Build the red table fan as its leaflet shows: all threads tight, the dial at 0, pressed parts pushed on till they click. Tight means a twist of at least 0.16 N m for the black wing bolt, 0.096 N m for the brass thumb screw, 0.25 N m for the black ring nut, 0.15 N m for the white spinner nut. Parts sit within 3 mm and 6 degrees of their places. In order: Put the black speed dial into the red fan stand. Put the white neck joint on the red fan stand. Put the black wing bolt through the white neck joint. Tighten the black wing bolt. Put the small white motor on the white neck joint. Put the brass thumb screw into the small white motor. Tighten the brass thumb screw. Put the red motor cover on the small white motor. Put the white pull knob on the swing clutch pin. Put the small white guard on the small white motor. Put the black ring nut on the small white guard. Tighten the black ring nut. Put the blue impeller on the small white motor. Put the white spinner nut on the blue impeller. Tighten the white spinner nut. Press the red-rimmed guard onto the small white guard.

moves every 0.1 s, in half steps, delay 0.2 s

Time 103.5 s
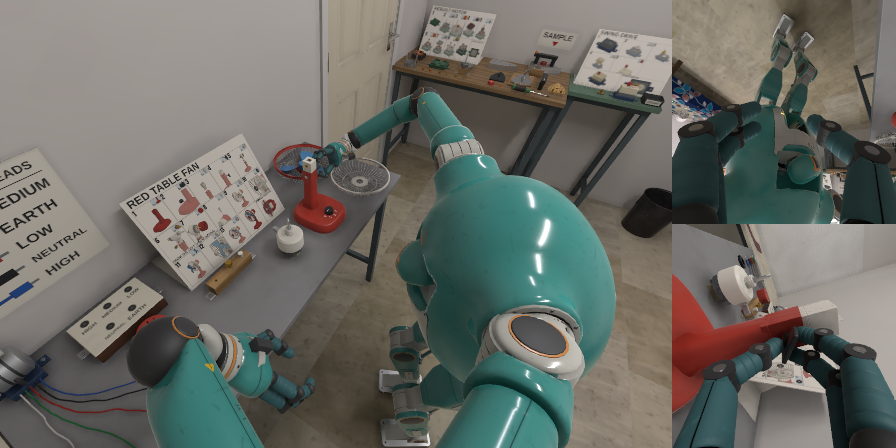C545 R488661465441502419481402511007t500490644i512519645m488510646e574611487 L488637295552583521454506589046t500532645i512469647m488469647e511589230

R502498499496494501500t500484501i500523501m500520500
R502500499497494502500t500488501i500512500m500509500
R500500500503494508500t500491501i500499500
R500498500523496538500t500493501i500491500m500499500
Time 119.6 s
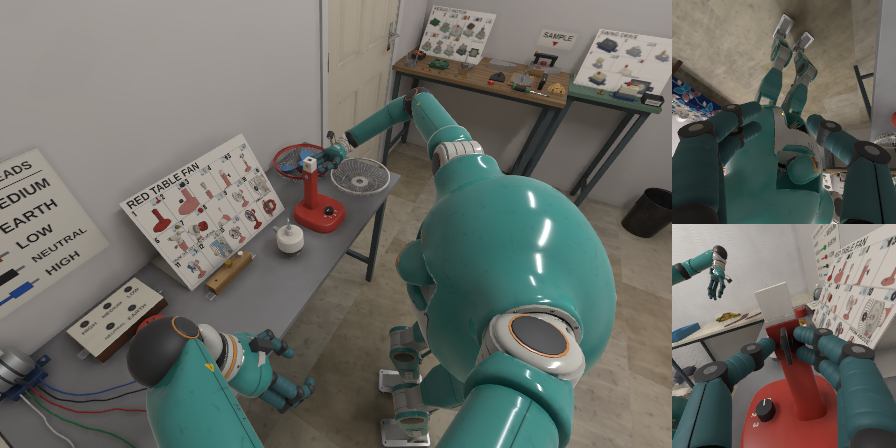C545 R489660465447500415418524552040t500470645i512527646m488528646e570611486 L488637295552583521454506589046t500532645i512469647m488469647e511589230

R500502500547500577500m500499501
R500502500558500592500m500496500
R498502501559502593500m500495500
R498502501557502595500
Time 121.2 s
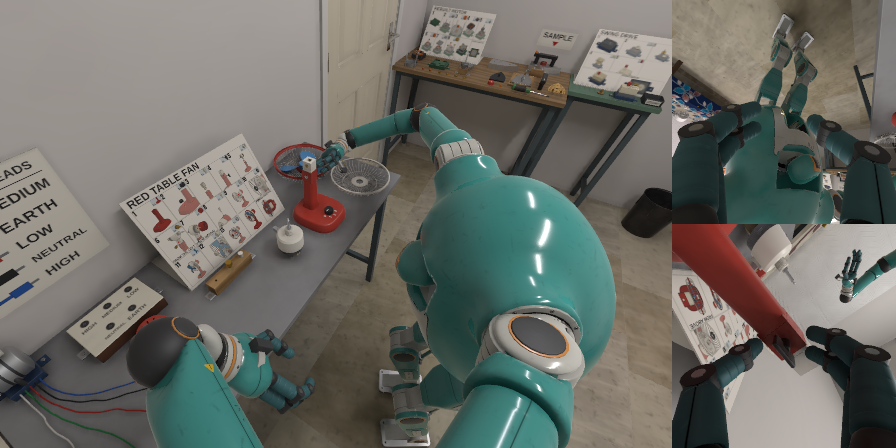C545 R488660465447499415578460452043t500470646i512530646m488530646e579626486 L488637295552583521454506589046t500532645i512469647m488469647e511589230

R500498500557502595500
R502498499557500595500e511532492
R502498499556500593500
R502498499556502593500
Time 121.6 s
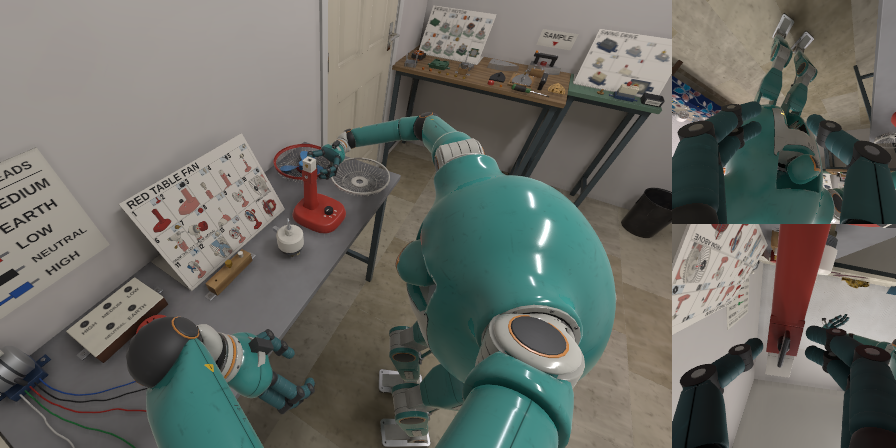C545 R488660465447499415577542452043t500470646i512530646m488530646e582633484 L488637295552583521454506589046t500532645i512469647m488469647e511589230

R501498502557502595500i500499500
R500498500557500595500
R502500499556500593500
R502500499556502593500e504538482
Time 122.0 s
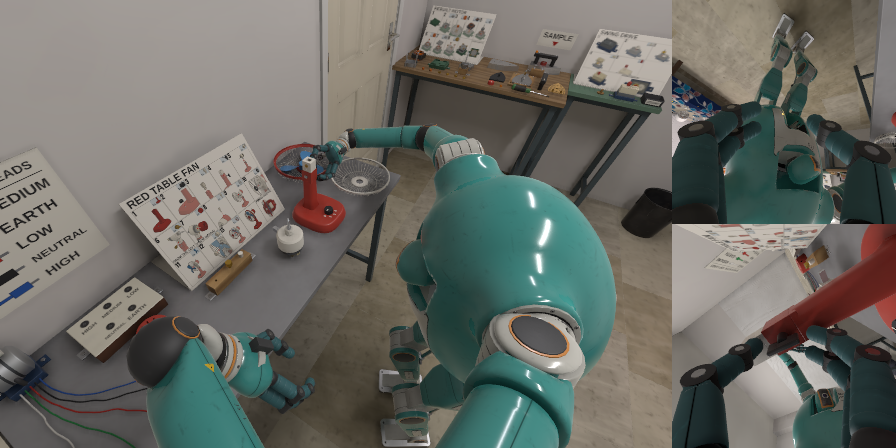C545 R489659465447499415517598489043t500470646i512530646m488530646e584642481 L488637295552583521454506589046t500532645i512469647m488469647e511589230

R502500499557502595500
R502500499557500595500
R502502499558500592500t500505499i500496500m500496500
R502502499558502592500t500506499
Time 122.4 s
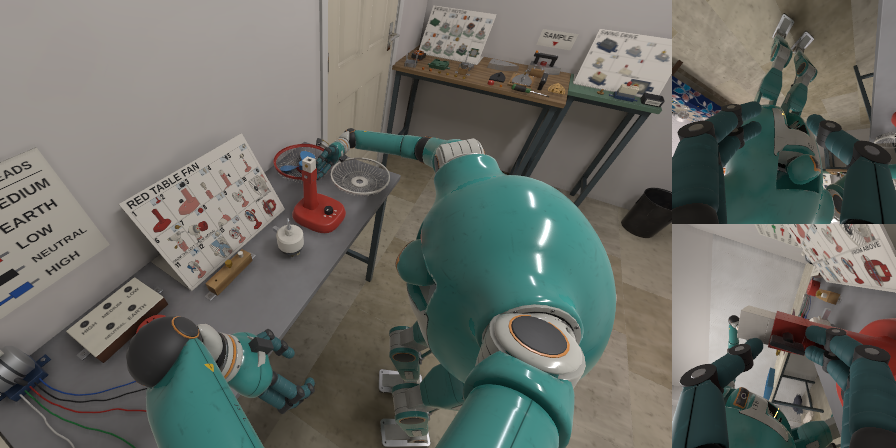C545 R489659465447499415457586526043t500470646i512530646m488530646e584651476 L488637295552583521454506589046t500532645i512469647m488469647e511589230

R500502500552500588500t500506500i500496500m500496500
R500502500532500554500t500504500i500496500m500496500
R500500500510500517500t500504500i500496500m500496500
Rt500505500i500496500m500496500
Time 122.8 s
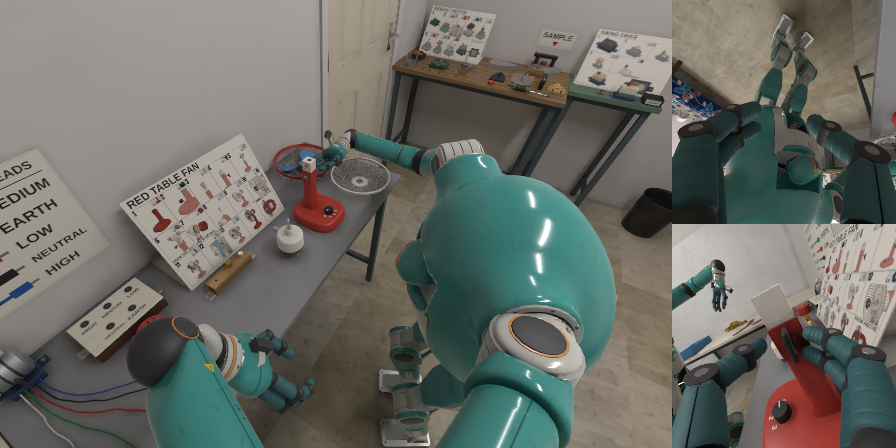C545 R489660465447499415418525551032t500476645i512525646m488525646e582658472 L488637295552583521454506589046t500532645i512469647m488469647e511589230

R500500500500500500500i500496500m500496500
Rt500504500i500496500m500496500
R500500500t500505500i500496500m500496500
Ri500496500m500496500
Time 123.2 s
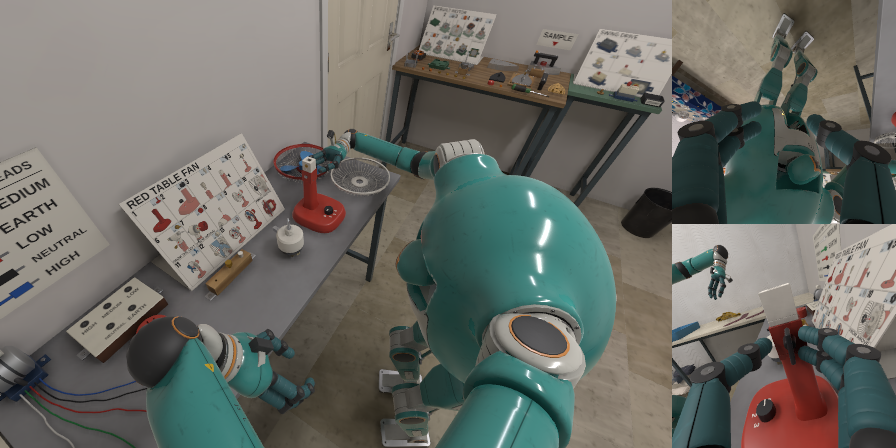C545 R489660465447500415417523551023t500480645i512521646m488521646e582658472 L488637295552583521454506589046t500532645i512469647m488469647e511589230

Rt500504500i500496500m500496500
Rt500505500i500496500m500496500
Ri500496500m500501500
Rt500504500i500496500m500501500
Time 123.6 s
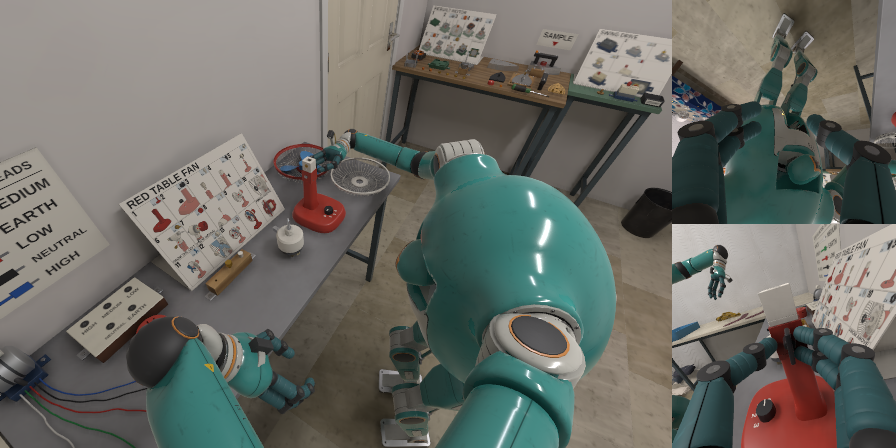C545 R489660465447500415418523552014t500485645i512517646m488517646e582658472 L488637295552583521454506589046t500532645i512469647m488469647e511589230

Rt500505500i500496500
Ri500501500
R500500500499500498500t500505500i500501500
Rt500505497i500494498m500495498
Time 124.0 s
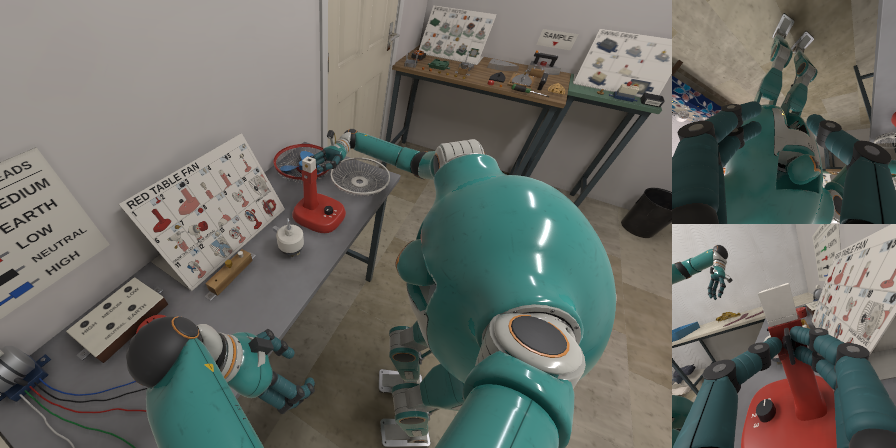C545 R489660465447500415418524552008t500491645i512514647m488518647e582658472 L488637295552583521454506589046t500532645i512469647m488469647e511589230

Rt500510495i500489496m500491497
Rt500511493i500487495m500489496
Rt500513493i500487495m500488496
Rt500515491i500486494m500487495
R500500500499500498500t500516491
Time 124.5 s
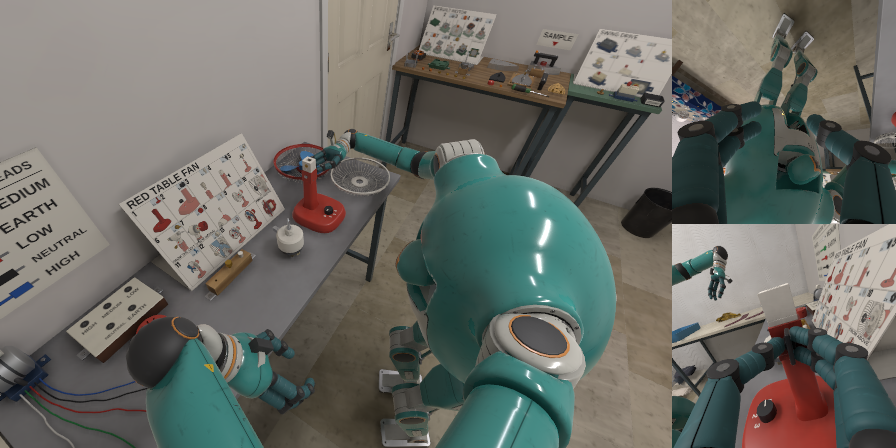C545 R489660465447499415418524551004t500493644i512512646m488516646e582658472 L488637295552583521454506589046t500532645i512469647m488469647e511589230

Ri500486494m500487495
R501500502490500483500t500517491i500485494m500486495e504486509
R500500500468498446500
R500498500451498420500t500519489i500484493m500485494
R500500500445500409500t500521488i500482492m500483493
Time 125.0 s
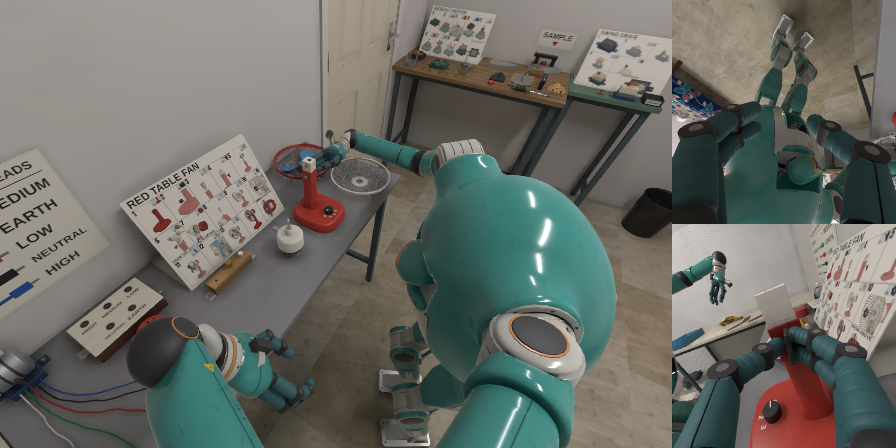C545 R489659465447499415424545547003t500493644i512512646m488516646e582655473 L488637295552583521454506589046t500532645i512469647m488469647e511589230

R500502500443500405500t500522487i500481492m500482493
R500502500443498405500
R500504500443498405500
R502506499443498405500t500523486e501454522
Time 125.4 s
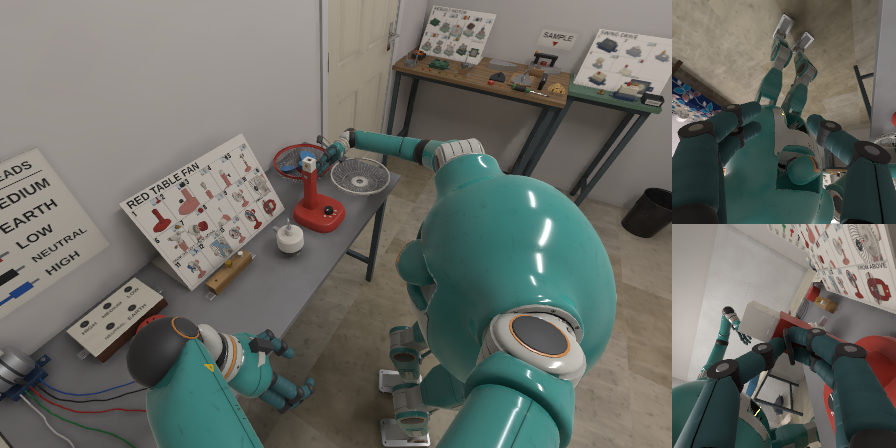C545 R489659465447499415476596514003t500493644i512511646m488515646e584647478 L488637295552583521454506589046t500532645i512469647m488469647e511589230

R502506499442498404500
R502506496442498404500
R502506496443498405500
R504508495443498405500
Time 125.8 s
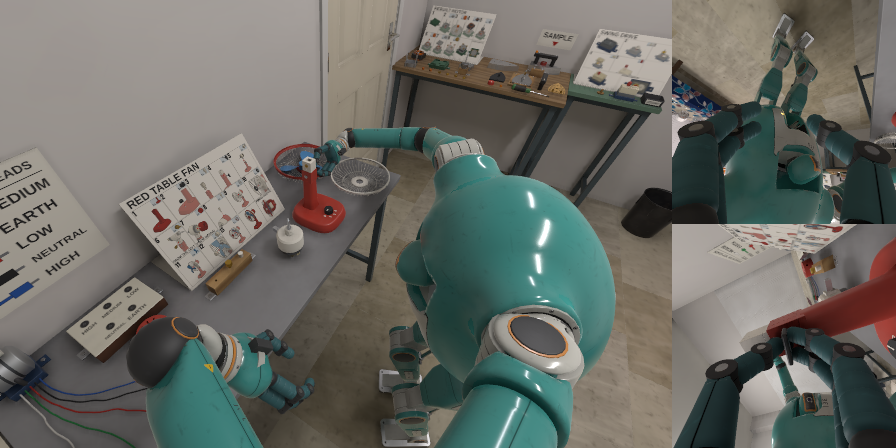C545 R488659466447499415551579467003t500492645i512510646m488514645e583638482 L488637295552583521454506589046t500532645i512469647m488469647e511589230

R504506495445498404500
R504506495445498404500i500484493m500485494
R504508495443498405500
R504506495440498405500
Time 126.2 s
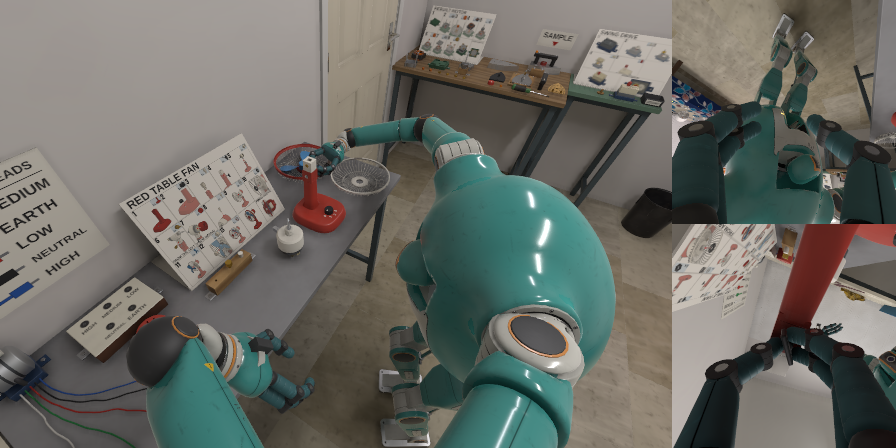C545 R488659466446500416583518447003t500492645i512510646m488514645e581629485 L488637295552583521454506589046t500532645i512469647m488469647e511589230

R502506493443498405500
R504504492443496405500
R504504492441496407500
R502504493441498407500
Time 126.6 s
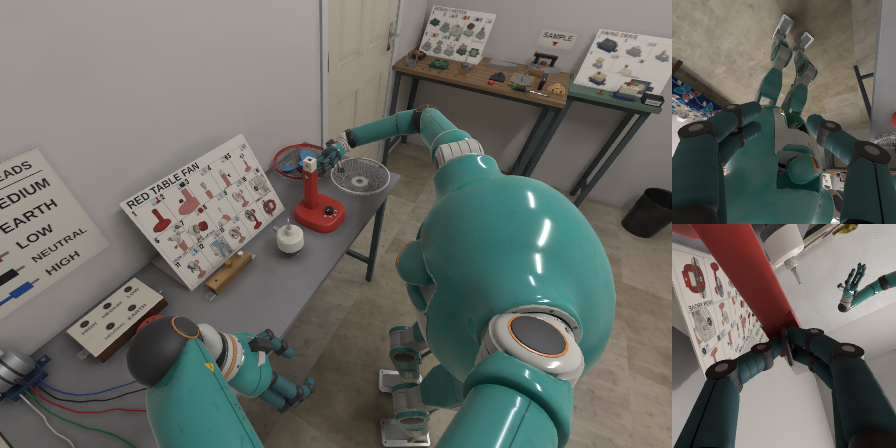C545 R488660466447500415567439458003t500492645i512510646m488514646e577623486 L488637295552583521454506589046t500532645i512469647m488469647e511589230

R501502492443498405500
R501500492443498405500
R502500493443498405500
R501500494441498407500
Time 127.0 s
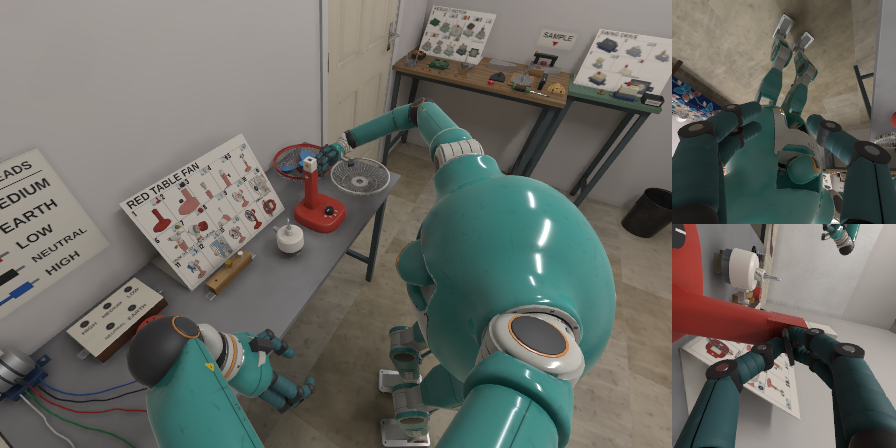C545 R489660465447500415506400496003t500493644i512510646m488515646e574618486 L488637295552583521454506589046t500532645i512469647m488469647e511589230

R501498494441498407500
R499498496443498405500
R499498496443498405500
R499498496443500405500
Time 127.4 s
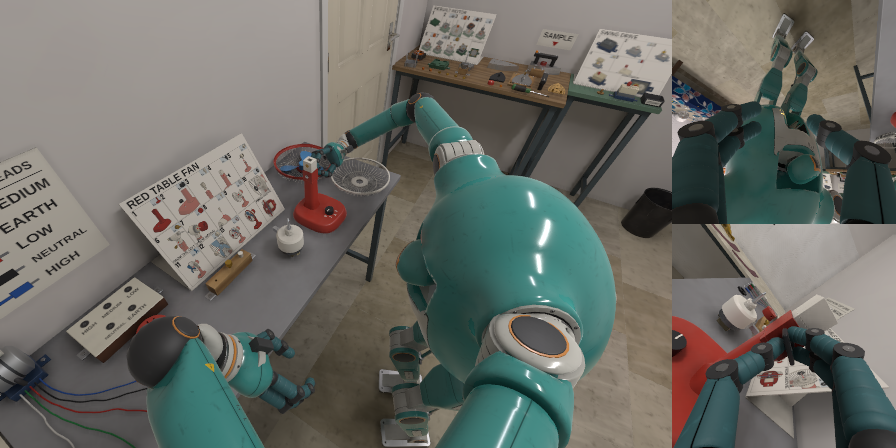C545 R489660465447500415441428537003t500493644i512510646m488515646e572614486 L488637295552583521454506589046t500532645i512469647m488469647e511589230

R496498495441500407500
R496498495441498407500
R498500497454498424500
R498502497477500462500
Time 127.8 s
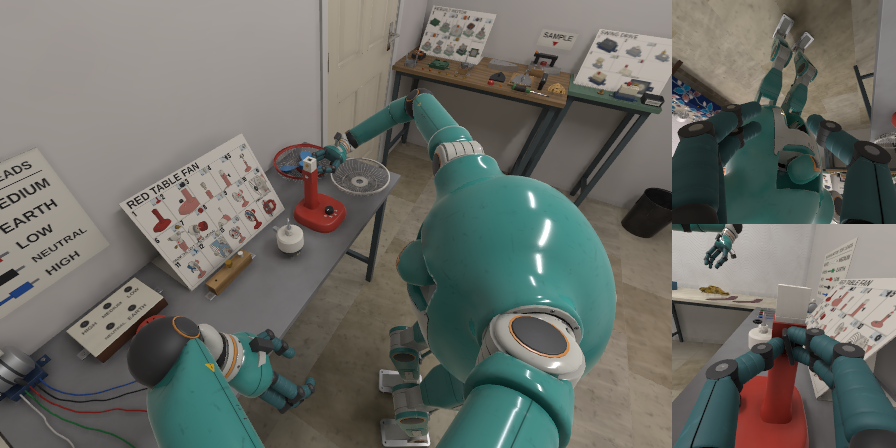C545 R490659465447499415415503553003t500493644i512510646m488515646e570611486 L488637295552583521454506589046t500532645i512469647m488469647e511589230

R496502495493500490500
hold
hold
hold
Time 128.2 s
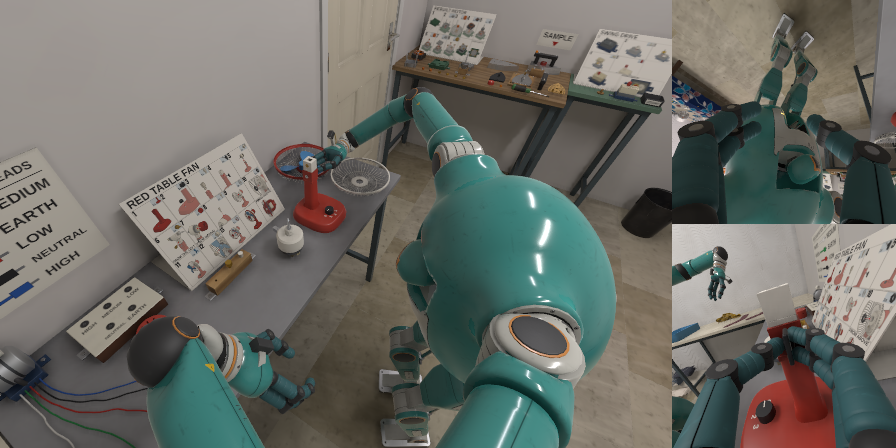C545 R490659465447499415418523552005t500491645i512511646m488515646e570611486 L488637295552583521454506589046t500532645i512469647m488469647e511589230

Rt500513494i500490496m500491497
Rt500501500i500499500m500499500
R496502495500500500500t500499500i500501500m500501500
Rt500498500i500503500m500503500
Rt500497500i500504500m500504500
R496502495500498500500t500490500i500508500m500507500
Rt500478500i500518500m500516500
R496500495500500500500t500475500i500520500m500519500
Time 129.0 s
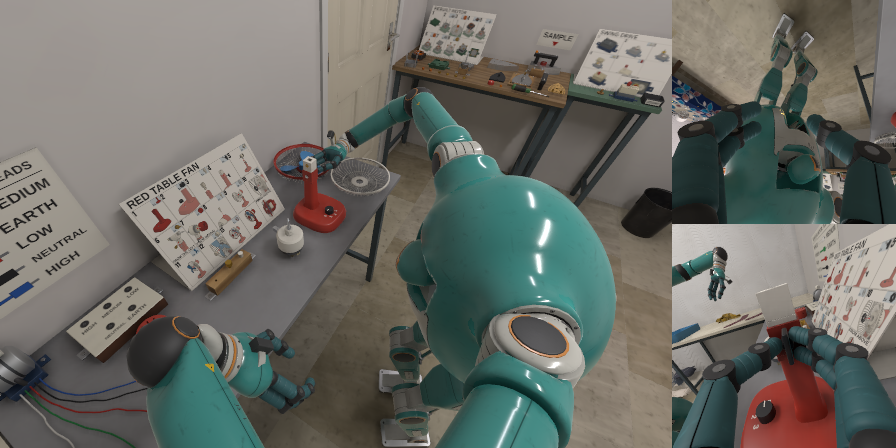C545 R489660465447499415418524551011t500488644i512515646m488519646e569611486 L488637295552583521454506589046t500532645i512469647m488469647e511589230

Rt500483500i500519500m500519500
R499500496503500508500t500496501i500507500m500514501
R500502497525500541500t500502501i500499500m500500501
R500502500547500577500t500504500i500495500m500492500
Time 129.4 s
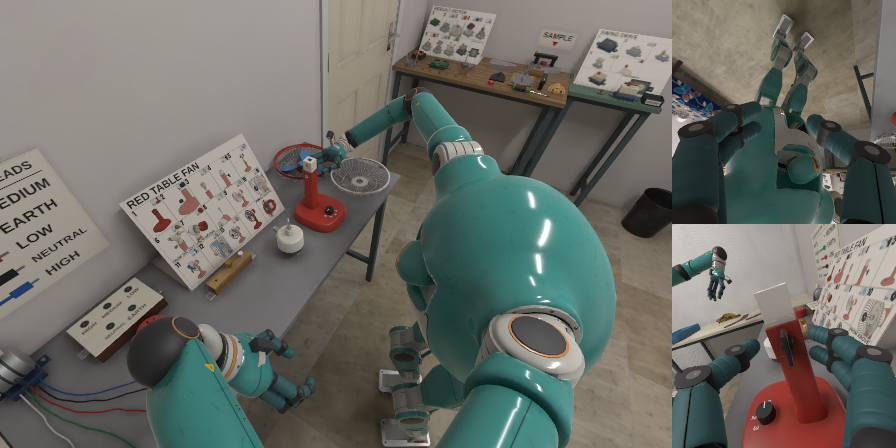C545 R489660465447499415417522552053t500466645i512535646m488538646e569611486 L488637295552583521454506589046t500532645i512469647m488469647e511589230

R500502500556500593500t500502500m500491500
R500502500557500595500m500494500
R498500501557502595500
R497500500557502595500e507508500
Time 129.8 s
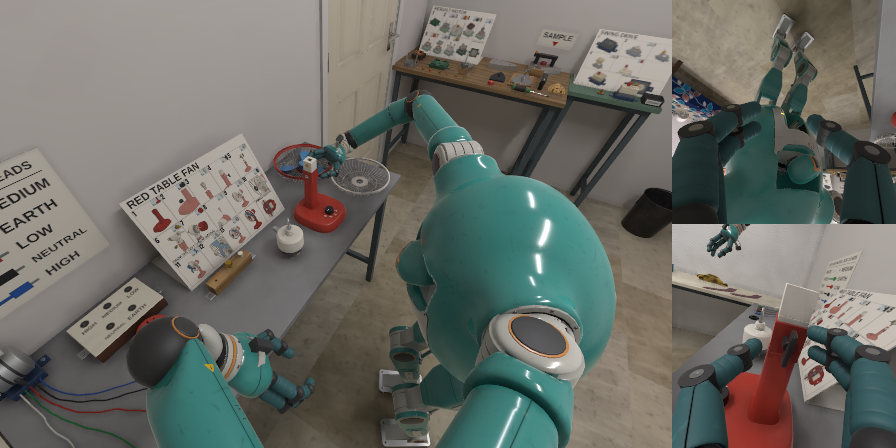C545 R489660465447499415432441543044t500469645i512530646m488531646e571613486 L488637295552583521454506589046t500532645i512469647m488469647e511589230

R498502501559500593500
R498500501559500593500
R496500501556502593500
R493502500557502595500t500501500
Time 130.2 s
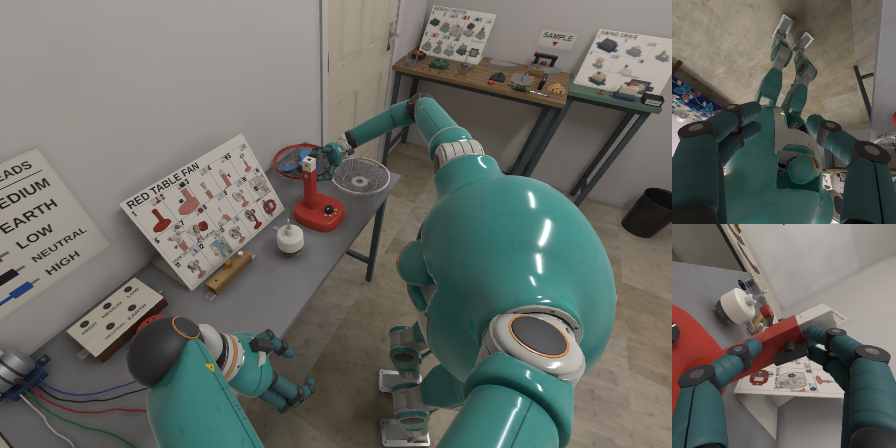C545 R489660465448500415492401506043t500470645i512530646m488531647e573616486 L488637295552583521454506589046t500532645i512469647m488469647e511589230

R494502502557502595500m500499500
R496498501557502595500
R496496498557502595500t500498500
R497498500557500595500t500498501e512522496
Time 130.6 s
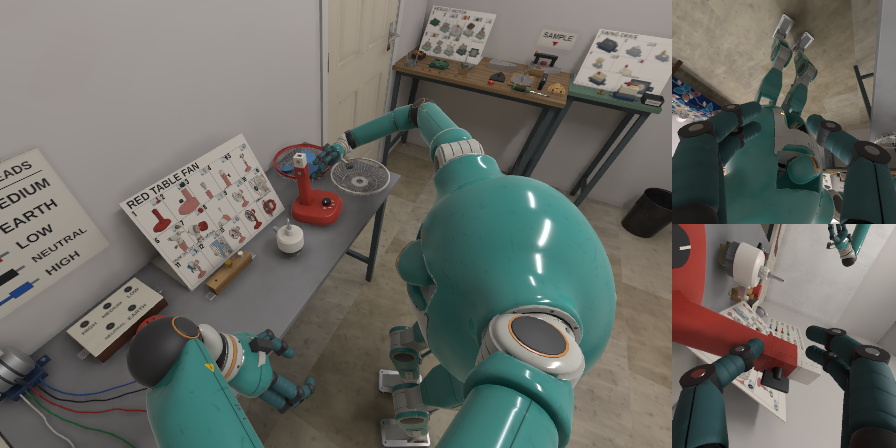C545 R489660465447500415557426465041t500471645i512530646m488530647e576621486 L488637295552583521454506589046t500532645i512469647m488469647e511589230

R497498500557500595500t500497501
R496496501557502595500
R497498500557502595500t500496501
R499496498557500595500
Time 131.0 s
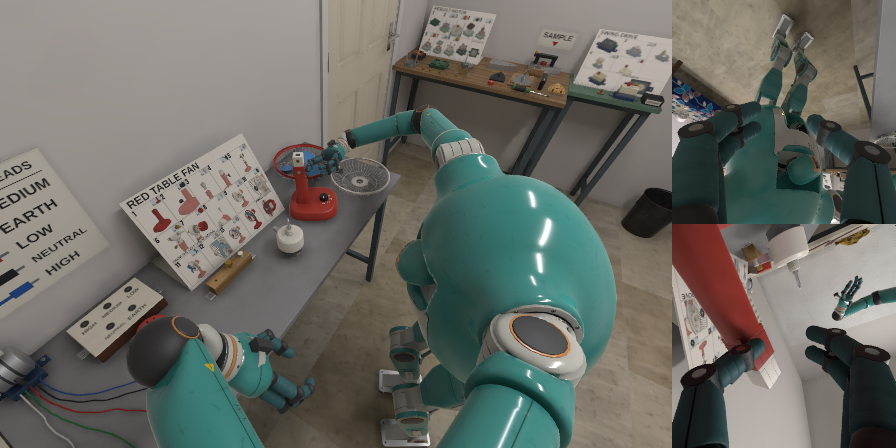C545 R488660465447500415585500447041t500471645i512530646m488530647e579626485 L488637295552583521454506589046t500532645i512469647m488469647e511589230

R500498500557500595500t500495501
R500498500557500595500
R500498500557502595500
R499498498556502593500t500496500e509536488
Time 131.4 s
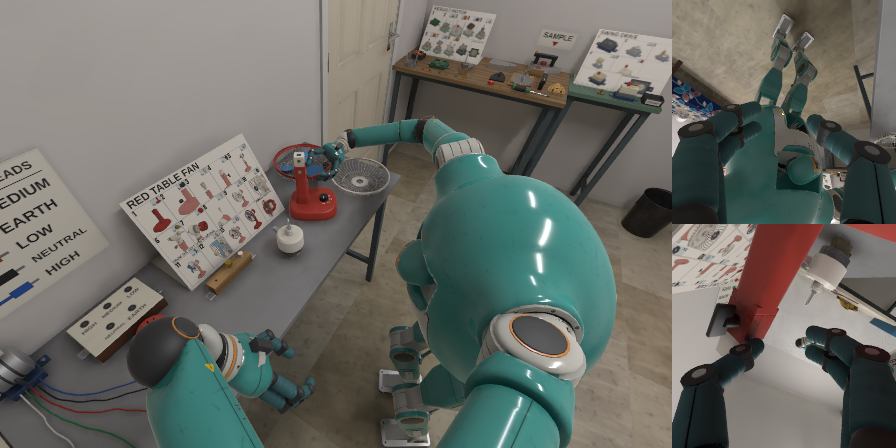C545 R488659465447499415556575465044t500469646i512530646m488530647e582635483 L488637295552583521454506589046t500532645i512469647m488469647e511589230

R502500499556500593500t500501499
R502500499557500595500
R502498499557502595500t500502500
R502500499556502593500
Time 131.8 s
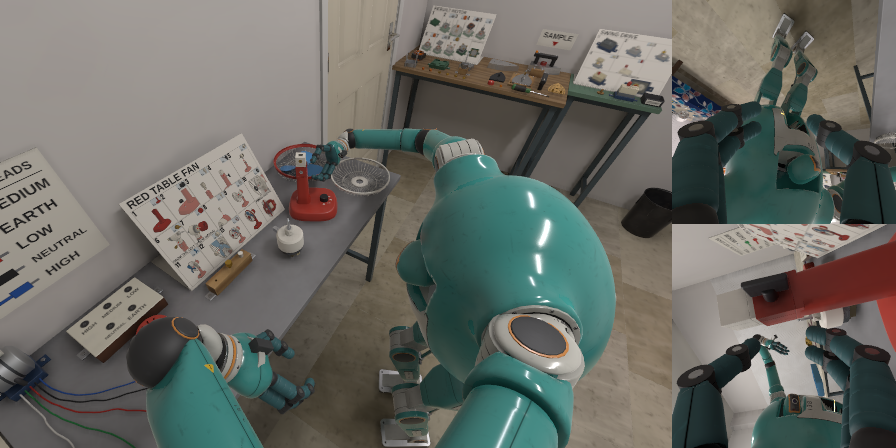C545 R489659465447499415499600500045t500468645i512530646m488530647e584644480 L488637295552583521454506589046t500532645i512469647m488469647e511589230

R502502499558500592500t500501500e497536480
R502500499559500593500t500504500i500497500m500496500
R499500498557500595500t500505500i500496501m500495500
R500502500552500588500t500505500i500496501m500495500
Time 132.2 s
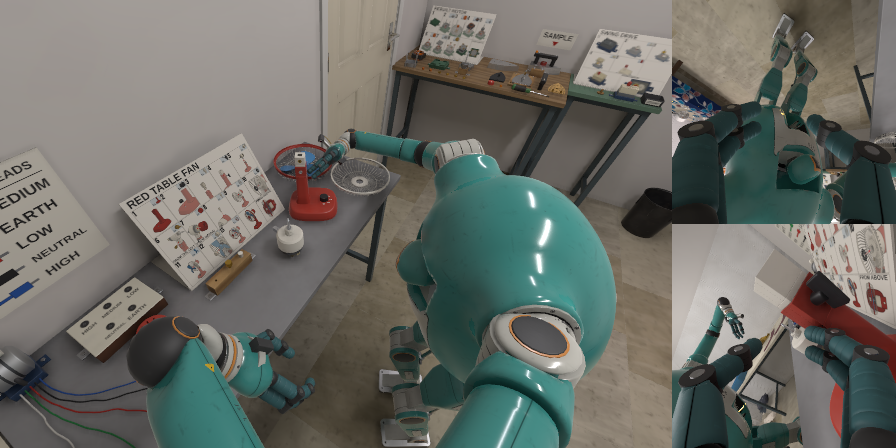C545 R489659465447500415436566540041t500470646i512527646m488529647e584653475 L488637295552583521454506589046t500532645i512469647m488469647e511589230

R497500500532500554500t500505500i500497501m500495500
R497500500510500517500t500505500i500496501m500495500
Rt500505500i500496500m500495500
R499498498t500505500i500496500m500495500
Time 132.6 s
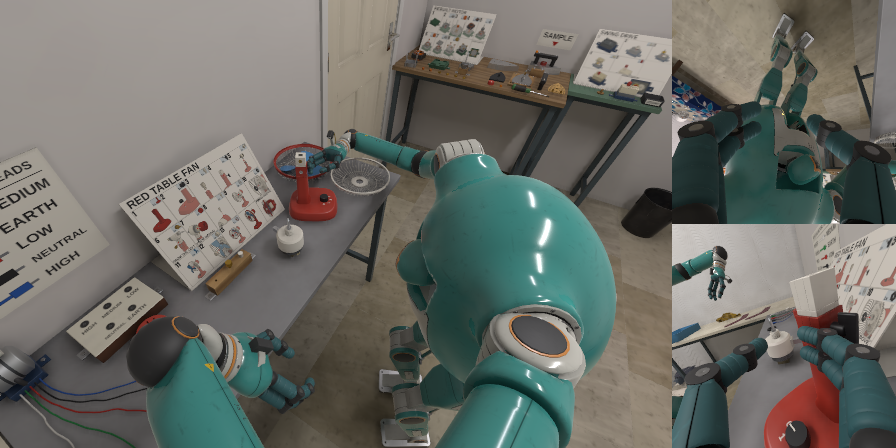C545 R489660465447500415418523552027t500477646i512520647m488522647e582658472 L488637295552583521454506589046t500532645i512469647m488469647e511589230

Rt500505500i500495500m500495500
Rt500505500i500495500m500495500
Rt500505500i500495500m500495500
Rt500505500i500495500m500495500
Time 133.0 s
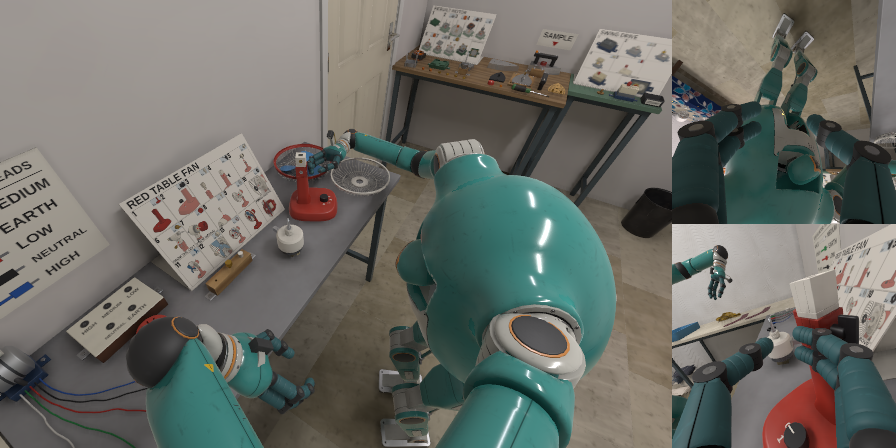C545 R489660465447499415418524551015t500483646i512515647m488516647e582658472 L488637295552583521454506589046t500532645i512469647m488469647e511589230

R500500500499500498500t500505500i500495500m500495500
Rt500505500i500495500m500495500
Rt500505500i500495500m500495500
Rt500505500i500495500m500495500
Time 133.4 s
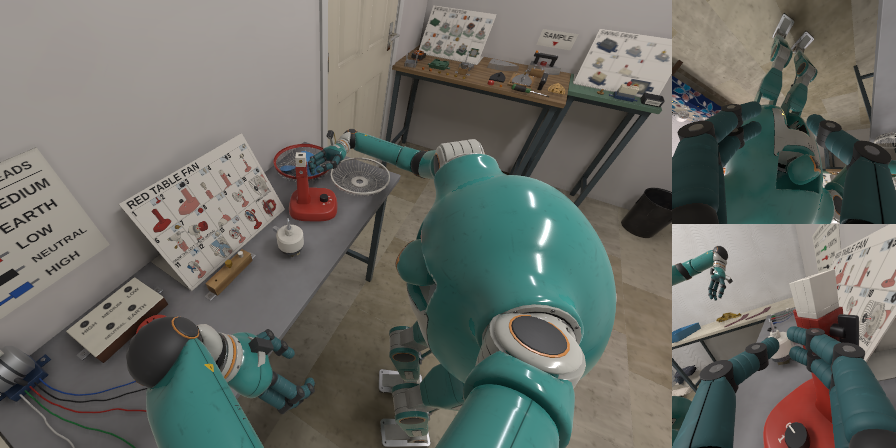C545 R489660465447499415418525551005t500488646i512510647m488511647e582658472 L488637295552583521454506589046t500532645i512469647m488469647e511589230

Rt500505500i500496500m500494500
R500500500495500494500t500503499i500498499m500497499
R500500500476500461500t500511495i500491496m500491496
R500500500457500428500t500519489i500484492m500485492e511466522
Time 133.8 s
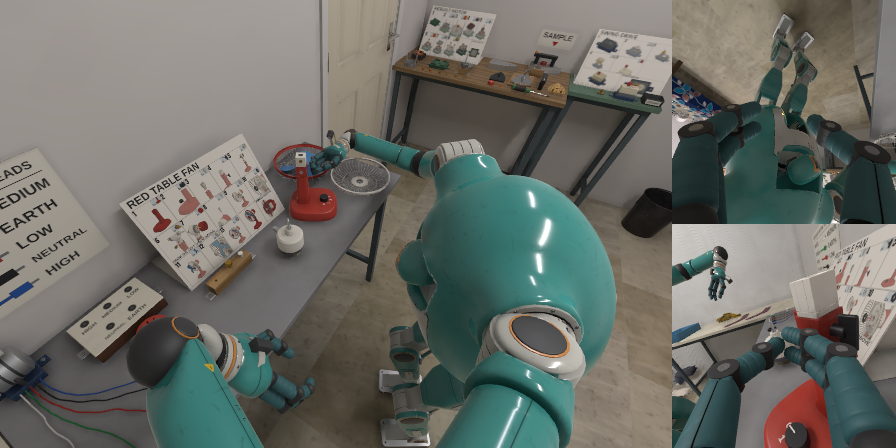C545 R489660465447499415418527551000t500493645i512505647m488506647e582658472 L488637295552583521454506589046t500532645i512469647m488469647e511589230

R497498500446498413500t500524485i500480490m500481490
R498498501442498408500t500516490i500486493m500487493
R498500501443500405500t500509495i500492496m500493497
R499500498443500405500t500502499i500498499m500499500
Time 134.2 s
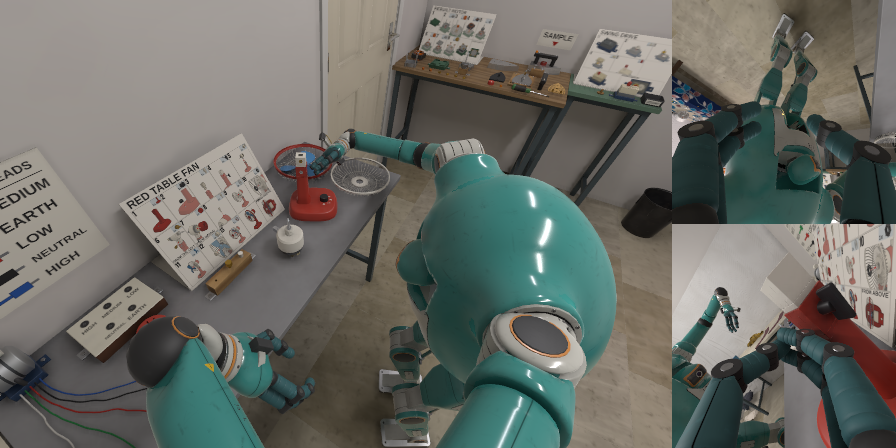C545 R489659465447499415461589523000t500498643i512501645m488502645e584650477 L488637295552583521454506589046t500532645i512469647m488469647e511589230

R497500500443500405500t500498501i500502501m500503501
R498500501443498405500
R498500501443498405500t500499500e494450519
R498502501444500407500
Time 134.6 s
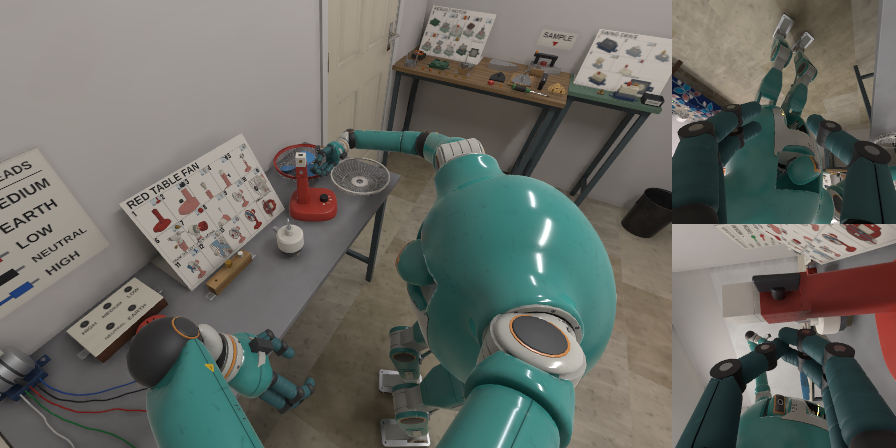C545 R488659465447499415522596485000t500496644i512504646m488504646e584641481 L488637295552583521454506589046t500532645i512469647m488469647e511589230

R498502501444500407500
R499502498443498405500
R499502498443498405500
R498502501443500405500m500499500
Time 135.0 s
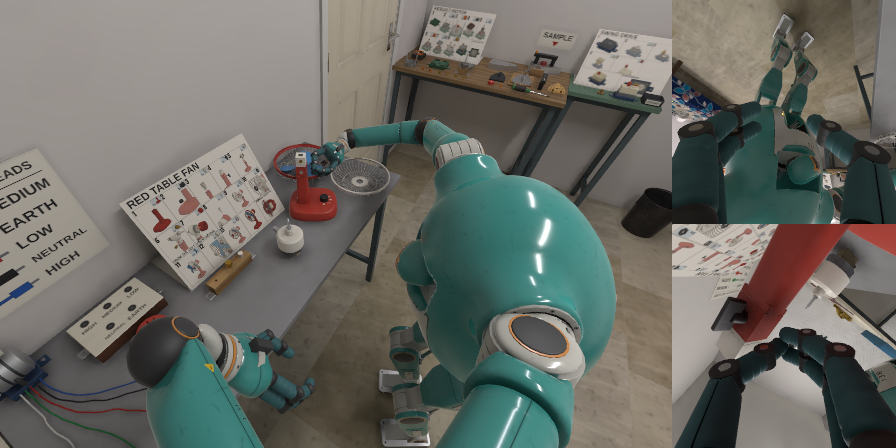C545 R488660465447500415576545453000t500495644i512504646m488505646e581632484 L488637295552583521454506589046t500532645i512469647m488469647e511589230

R500502500444500407500
R502502499444500407500
R502502499443498405500
R500502500441498407500
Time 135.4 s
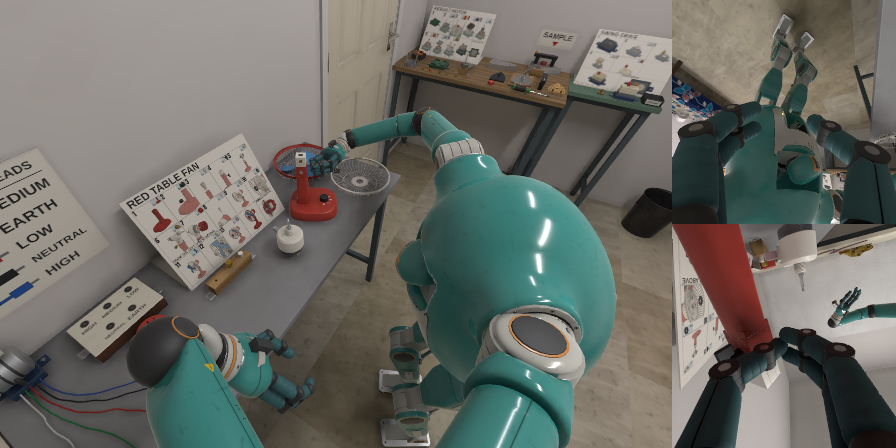C545 R488660465447500415579463451000t500495644i512504646m488504646e578624486 L488637295552583521454506589046t500532645i512469647m488469647e511589230

R500502500441500407500
R502500499445500409500i500499500
R502500499453498423500
R502500499461498437500t500501500m500499500
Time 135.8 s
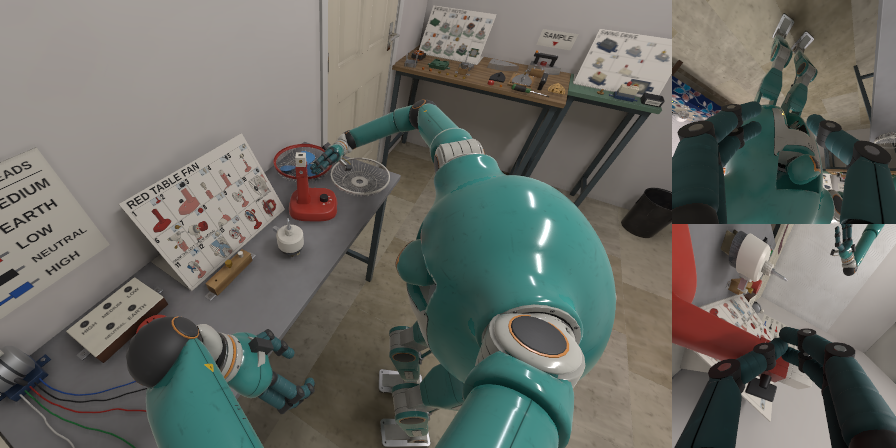C545 R488660465447500415530407481000t500495644i512503646m488504646e575619486 L488637295552583521454506589046t500532645i512469647m488469647e511589230

R502502499466500443500
R502500499469500448500
R500500500482498469500
R500500500493500490500
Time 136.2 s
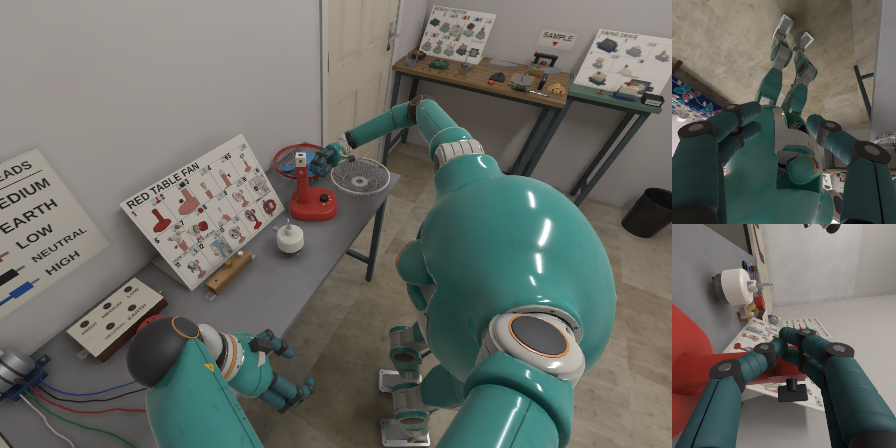C545 R489660465447500415486401509000t500495644i512503646m488504646e573616486 L488637295552583521454506589046t500532645i512469647m488469647e511589230

R500500500
R500500500500500500500
hold
R500500500499500498500
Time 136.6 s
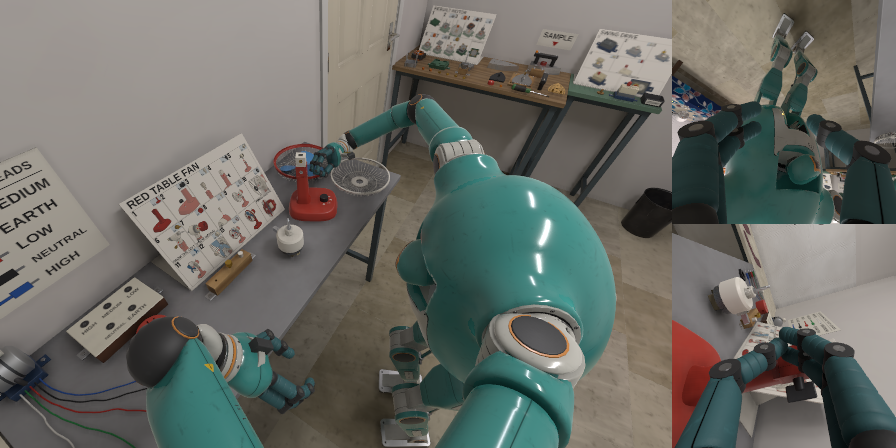C545 R489660465447499415482402512000t500495644i512503646m488504646e573616486 L488637295552583521454506589046t500532645i512469647m488469647e511589230

R500500500491500484500
R502500499483500470500
R502500499481500467500
R500500500480500470500
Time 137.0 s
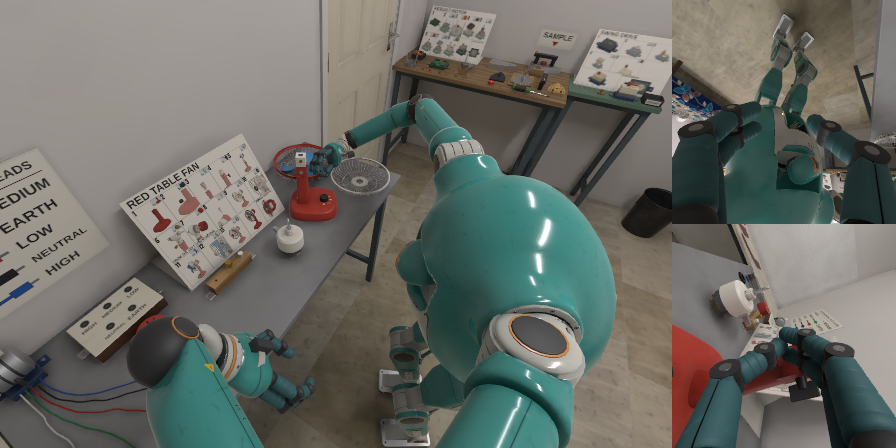C545 R489660465447500415471406519000t500495644i512503646m488504646e573615486 L488637295552583521454506589046t500532645i512469647m488469647e511589230

R500500500486500481500
hold
R500500500
Ri500499499
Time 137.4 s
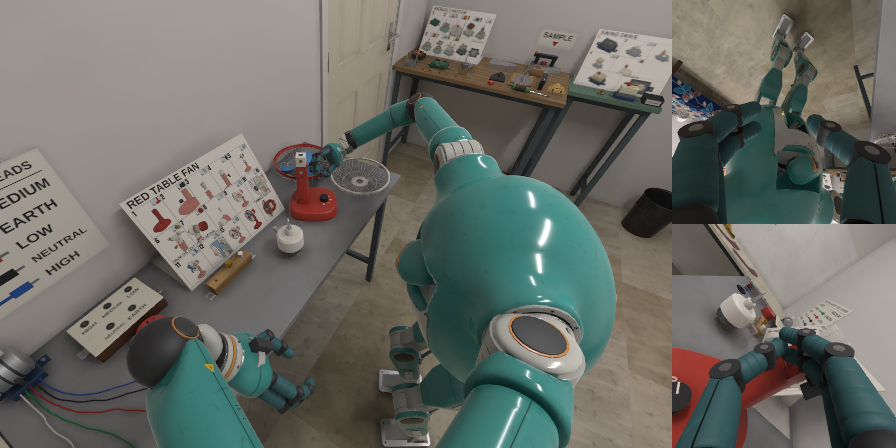C545 R489660465447499415457414528000t500495644i512503646m488504646e572615486 L488637295552583521454506589046t500532645i512469647m488469647e511589230

R500500500500500497500
R500500500491498484500t500502500
R500500500481498471500
R500500500481500467500
R500498500482500469500i500498499
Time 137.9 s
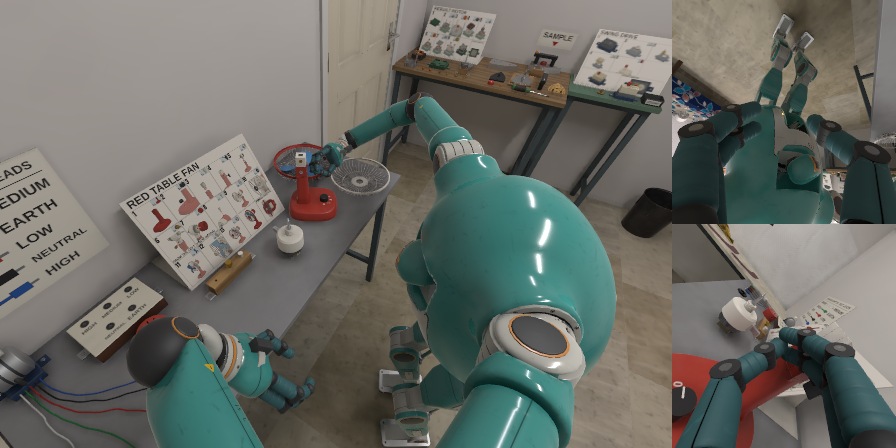C545 R489660465447499415448421533000t500496645i512503646m488504646e572615486 L488637295552583521454506589046t500532645i512469647m488469647e511589230

R500500500487500479500i500498500
R500500500t500501500i500499500
hold
hold
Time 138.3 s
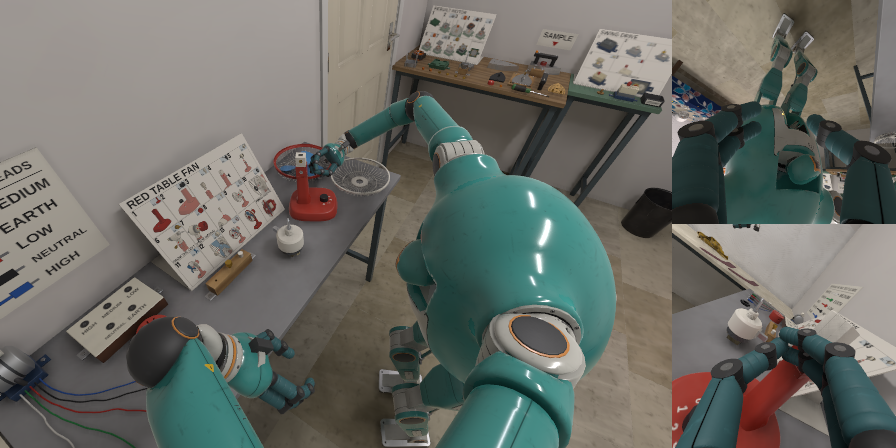C545 R489660464447499415437434540000t500496645i512504646m488504646e571614486 L488637295552583521454506589046t500532645i512469647m488469647e511589230

Rt500500499
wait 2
R500500500491500484500t500502499i500498499m500498499
R500500500483500470500
R500500500480500465500
R502500499479500468500
